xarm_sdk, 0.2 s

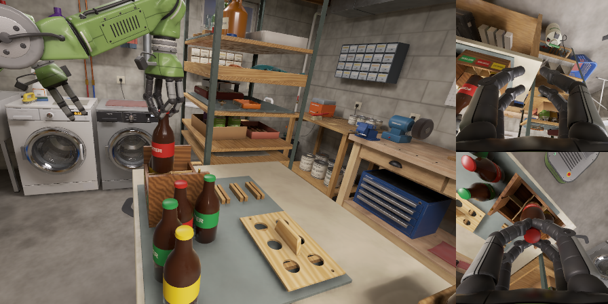R 585 -31 295, 0 0 -100, -71 71 0, 0, tips 19 -5 146, 18 6 146, -18 6 146, -18 -5 145. L 342 189 240, 44 0 -90, -21 97 -10, 23, tips 19 20 146, 18 -20 147, -18 -20 146, -18 20 146. Base. Camera 505 -670 431, 38 86 -34, 93 -36 11
right.set_servo_cartesian([584.6, -30.7, 294.9, -179.9, 0.2, -134.9])
right.set_gripper_position(0)
right.move_thumb(19.2, -4.7, 145.8)
right.move_index(18.4, 5.9, 146.0)
right.move_middle(-18.4, 5.5, 145.9)
right.move_ring(-18.4, -5.1, 145.4)
left.set_servo_cartesian([341.6, 189.5, 239.9, -173.5, 25.2, -164.8])
left.set_gripper_position(155)
left.move_thumb(18.6, 19.5, 146.2)
left.move_index(18.4, -19.5, 146.6)
left.move_middle(-18.4, -19.5, 146.3)
left.move_ring(-18.4, 19.7, 146.5)
base.move(0.0, 0.0, 0.0)

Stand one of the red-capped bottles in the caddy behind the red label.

right.set_servo_cartesian([581.3, -21.4, 279.2, -180.1, -0.3, -134.4])
right.move_thumb(18.8, 10.5, 137.5)
right.move_index(18.4, -16.0, 133.5)
right.move_middle(-18.4, -16.7, 133.6)
right.move_ring(-18.4, 15.6, 134.0)
left.set_servo_cartesian([341.1, 189.1, 240.0, -173.4, 25.3, -164.8])
left.set_gripper_position(157)
left.move_thumb(18.7, 20.0, 146.2)
left.move_index(18.4, -19.3, 146.5)
left.move_middle(-18.4, -19.7, 146.3)
left.move_ring(-18.4, 19.8, 146.4)
base.move(0.1, 0.0, 0.0)
